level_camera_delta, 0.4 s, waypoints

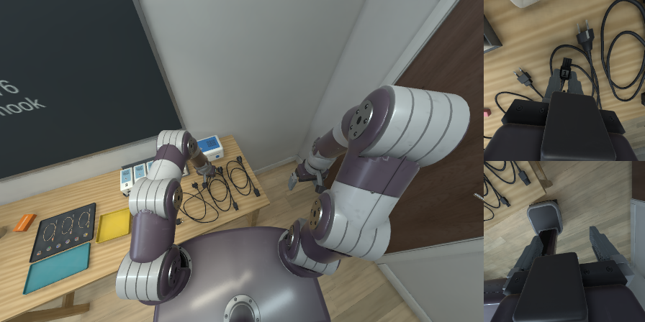R 245 591 311, 0 100 0, 99 0 13, 94. L -183 830 495, 3 97 26, 99 0 -12, 19. Base. Camera 906, 0 81 59, 100 0 0

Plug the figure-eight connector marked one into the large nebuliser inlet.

R500500500 L486508543500447501481 B500500500
